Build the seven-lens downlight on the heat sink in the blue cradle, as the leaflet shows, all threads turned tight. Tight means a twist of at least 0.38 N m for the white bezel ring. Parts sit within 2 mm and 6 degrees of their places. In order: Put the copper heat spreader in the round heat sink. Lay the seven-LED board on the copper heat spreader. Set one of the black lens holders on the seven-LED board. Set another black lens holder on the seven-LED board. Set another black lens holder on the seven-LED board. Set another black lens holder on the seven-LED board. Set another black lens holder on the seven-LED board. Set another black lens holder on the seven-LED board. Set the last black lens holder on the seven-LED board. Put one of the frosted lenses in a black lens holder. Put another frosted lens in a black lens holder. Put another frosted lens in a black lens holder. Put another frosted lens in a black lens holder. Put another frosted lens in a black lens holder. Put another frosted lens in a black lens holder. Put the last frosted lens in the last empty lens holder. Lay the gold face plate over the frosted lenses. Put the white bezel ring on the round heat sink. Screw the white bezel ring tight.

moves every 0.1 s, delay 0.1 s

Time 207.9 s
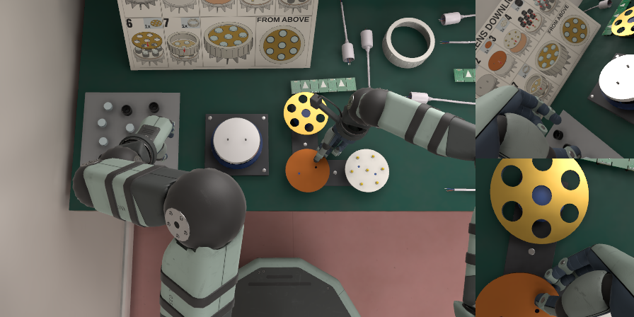C577 R546769314449561439539579547002t513530605i520546606m505545606r491534555e599676289 L468736313506600497475499403019t513483604i513438605m506463562r492466556e492641268

Rt500504498i499497498m500499498
Rt501510497i498494497m500497498r500500498
Rt502514495i499496497m500496497
Ri499498498m500497499r500500497
Rt502512496i499497498
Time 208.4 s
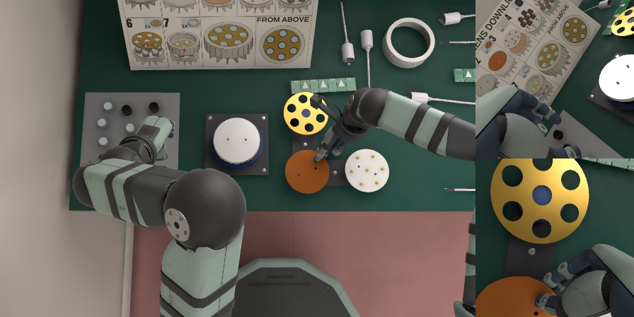C577 R546769314449561439539579547000t513531604i520544605m506544604r491534553e599676289 L468735313506600497475499403019t513483604i513438605m506463562r492466556e492641268

Rt502510497m499496498r500500498
R499495498t501508497m499495497r500500498
R498486496
R496477495i499495498r500501498
R494472494
